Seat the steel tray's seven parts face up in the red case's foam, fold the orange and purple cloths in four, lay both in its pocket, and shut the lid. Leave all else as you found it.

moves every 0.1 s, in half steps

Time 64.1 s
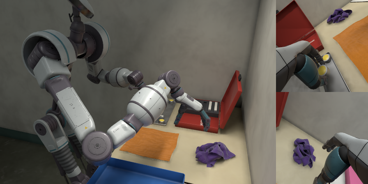C522 R564646505500600500594500467119t521486652i530630654m506630655e460637442 L522680609503600499405503532033t521470653i530415655m506418654e416646699

L564484530m500505498
L579484538
L589488544
L594490546
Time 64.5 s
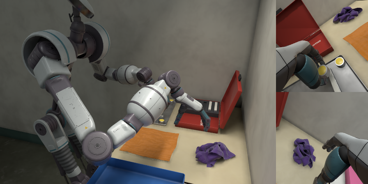C522 R564646505500600500594500467119t521486652i530630654m506630655e460637442 L538677616502600499405502533033t521470653i530415655m506418654e428643703

L592494547
L589494544
L583496543
L578500543
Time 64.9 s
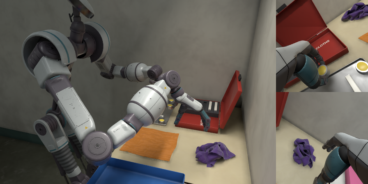C522 R564646505500600500594500467119t521486652i530630654m506630655e460637442 L556677625502600499406502533033t521470653i530415655m506418654e440639705

L576502543
L579500545
L579500545
L577504545499498498500
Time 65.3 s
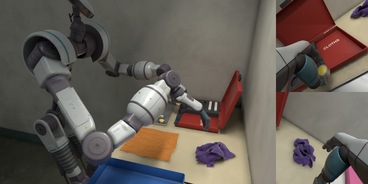C522 R564646505500600500594500467119t521486652i530630654m506630655e460637442 L572677634502600499406502533033t521470653i530415655m506418654e450636706

L571506541
L568506536
L559508528
L546512519
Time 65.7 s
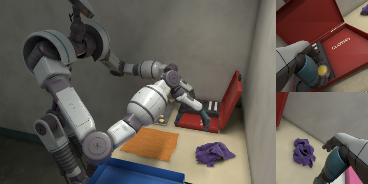C522 R564646505500600500594500467119t521486652i530630654m506630655e460637442 L585679640502600499405502532033t521470653i530415655m506418654e459634705

L529516512
L517516507
L508512504
hold
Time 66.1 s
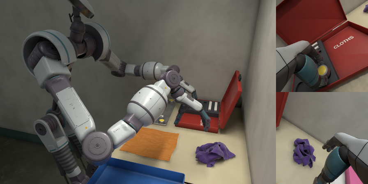C522 R564646505500600500594500467119t521486652i530630654m506630655e460637442 L588682642502600499405503532033t521470653i530415655m506418654e461635704

hold
L500500500t503482496
hold
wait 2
L501502502
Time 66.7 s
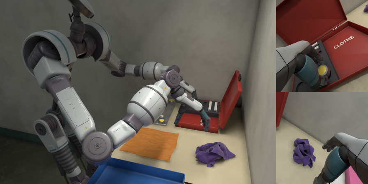C522 R564646505500600500594500467119t521486652i530630654m506630655e460637442 L588682642503600499405503532033t522470653i530415655m506418654e461635704

L499504503
L499504504
L499506503
L499508503
